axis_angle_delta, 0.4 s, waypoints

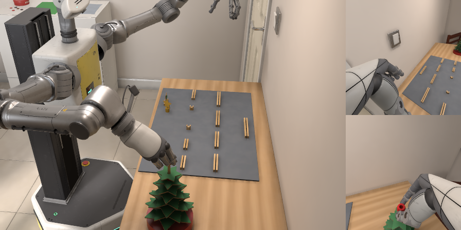R 586 -591 250, 30 40 -87, 80 -60 0, 8, tips 16 34 134, 17 66 136, 7 49 68, -11 46 60. L 639 330 350, -22 -37 -90, -86 52 0, 104, tips 9 10 133, 25 -112 135, 6 -113 135, -11 -113 131. Base. Camera 749 -1334 893, -16 82 -55, 98 19 -1

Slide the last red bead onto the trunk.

right position: 0.0 0.0 -3.1; rotation: 0.64 0.62 -0.45 0.1; gripper: 0.0; thumb: 0.1 0.7 -0.1; index: 0.1 -0.9 -0.2; middle: 0.0 0.0 0.0; ring: 0.0 0.0 0.0
left position: 0.0 0.0 0.0; index: 0.0 0.0 0.0; middle: 0.0 0.0 0.0
